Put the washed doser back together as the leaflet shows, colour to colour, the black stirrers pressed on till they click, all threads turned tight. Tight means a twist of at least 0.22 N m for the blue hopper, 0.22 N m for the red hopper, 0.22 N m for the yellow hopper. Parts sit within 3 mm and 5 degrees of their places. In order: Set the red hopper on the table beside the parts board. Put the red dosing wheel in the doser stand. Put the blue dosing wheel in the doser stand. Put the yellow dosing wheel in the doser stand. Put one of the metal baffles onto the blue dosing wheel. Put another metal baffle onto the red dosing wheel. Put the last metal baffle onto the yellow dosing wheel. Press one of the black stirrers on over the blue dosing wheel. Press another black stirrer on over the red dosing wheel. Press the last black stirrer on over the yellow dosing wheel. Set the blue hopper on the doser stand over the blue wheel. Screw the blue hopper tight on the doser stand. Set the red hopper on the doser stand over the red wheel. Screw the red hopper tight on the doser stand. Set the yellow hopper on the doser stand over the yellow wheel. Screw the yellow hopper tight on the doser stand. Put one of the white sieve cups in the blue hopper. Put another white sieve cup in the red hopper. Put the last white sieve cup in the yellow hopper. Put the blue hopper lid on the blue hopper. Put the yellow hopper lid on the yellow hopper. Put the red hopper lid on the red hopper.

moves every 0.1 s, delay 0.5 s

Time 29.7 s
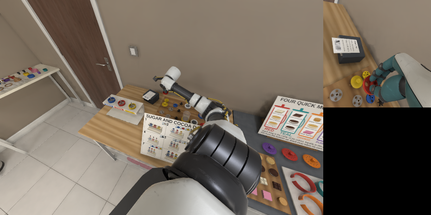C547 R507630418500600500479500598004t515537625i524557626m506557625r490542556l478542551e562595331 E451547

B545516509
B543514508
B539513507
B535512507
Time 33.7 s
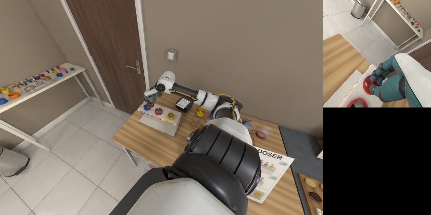C547 R482629382500600500402500521004t515537625i524557626m506557625r490542556l478542551e570586331 E451547

R519505503500480500500
R517506502500482500500
R513508501500484499500
R509507500500487499500
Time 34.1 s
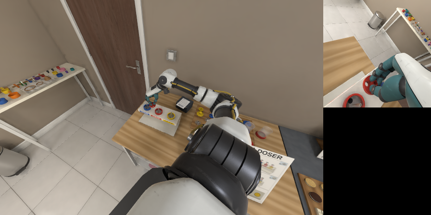C547 R485629382500600500400500494004t515537625i524557626m506557625r490542556l478542551e568585333 E451547

R504506499500492499500
R502503498500496500500
hold
hold
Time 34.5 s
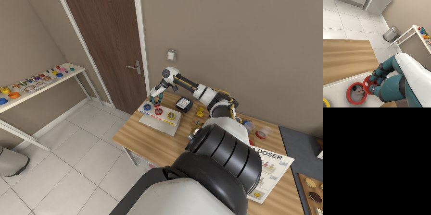C547 R492631384499600500405500468004t515537625i524557626m506557625r490542556l478542551e566585334 E451547

hold
R499500499
R499502499
R499504499
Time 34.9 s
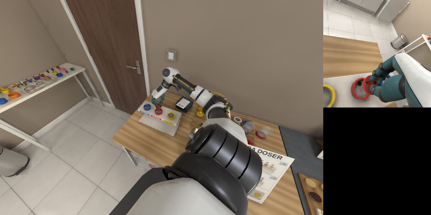C547 R495634384500600500410500456004t515537625i524557626m506557625r490542556l478542551e562589334 E451547

R499507499
R499511499
R500514499
R500517499
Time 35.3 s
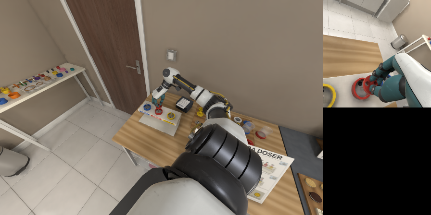C547 R495635384500600500410500456004t515537625i524557626m506557625r490542556l478542551e562589334 E451547

R500519498
R499518498
R499515498
R500510499
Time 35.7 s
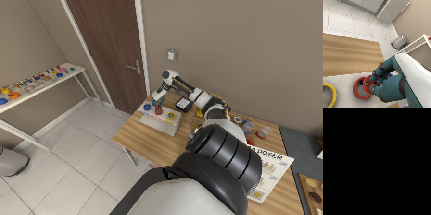C547 R495639384500600500410500456004t515537625i524557626m506557625r490542556l478542551e561591333 E451547

R500507499t500507498i499495498m499497498
R500503499t500502499i500498499m500499499
R499501499t500499500i500501500m500501500
Rt500497500i500504500m501503500
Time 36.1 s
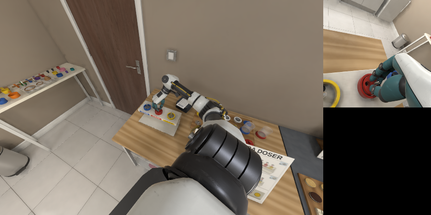C547 R495645384500600500410500456004t515537625i524557626m506557625r490542556l478542551e559596332 E451547

R500499499t500495500i500506500m500505500
Rt500493500i500508500m500508500r500500503l501498502
Rt500493500i499505500m500505501r500499504l501498503
Rt500494500m500501501r500498507l501498506
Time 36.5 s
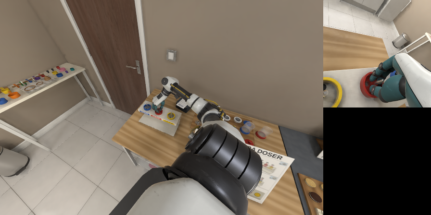C547 R495649384500600500410500456005t515536625i525556626m506557625r490542556l478542551e557598331 E451547

R500495499t500494500m500500501l500499505
R500489499t500494501i500501500r500500504
R500479499500500499500t500494501r500500502l500500502
R499470499t500499501i500499500r500500502l501500502
